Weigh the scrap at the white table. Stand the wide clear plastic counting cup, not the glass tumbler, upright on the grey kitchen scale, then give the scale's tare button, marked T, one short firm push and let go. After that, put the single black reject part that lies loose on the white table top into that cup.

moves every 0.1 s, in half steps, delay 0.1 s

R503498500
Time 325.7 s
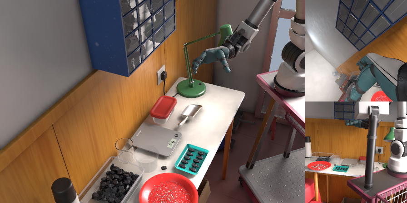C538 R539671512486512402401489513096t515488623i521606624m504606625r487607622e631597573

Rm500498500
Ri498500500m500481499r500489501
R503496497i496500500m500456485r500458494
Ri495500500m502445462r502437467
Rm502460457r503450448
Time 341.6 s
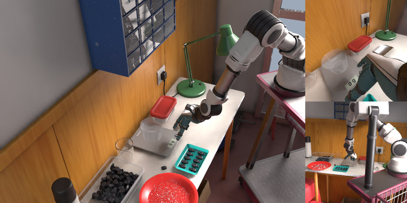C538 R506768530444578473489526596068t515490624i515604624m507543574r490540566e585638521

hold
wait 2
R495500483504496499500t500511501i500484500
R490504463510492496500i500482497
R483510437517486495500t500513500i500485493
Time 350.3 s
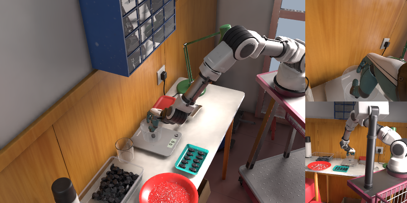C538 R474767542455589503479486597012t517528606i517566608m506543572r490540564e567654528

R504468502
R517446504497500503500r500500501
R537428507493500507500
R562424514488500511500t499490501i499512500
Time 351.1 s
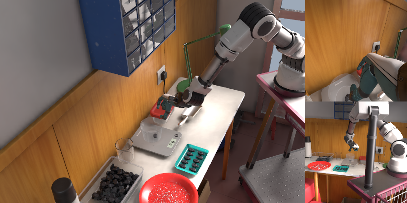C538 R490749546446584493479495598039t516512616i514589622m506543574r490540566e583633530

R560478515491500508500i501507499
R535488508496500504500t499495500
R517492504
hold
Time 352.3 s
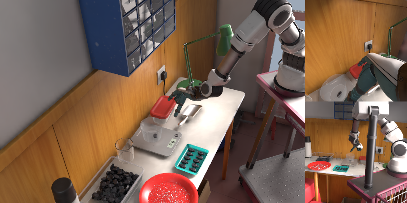C538 R503744548440579487479500598071t515488623i515606623m506543574r490540566e592625530

R503496500
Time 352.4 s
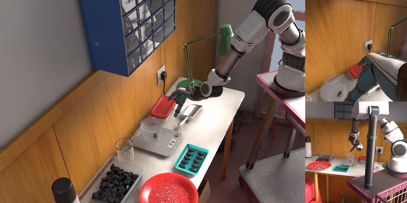C538 R503745548440579487479500598071t515488623i515606623m506543574r490540566e592625529

hold
hold
hold
hold
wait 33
done
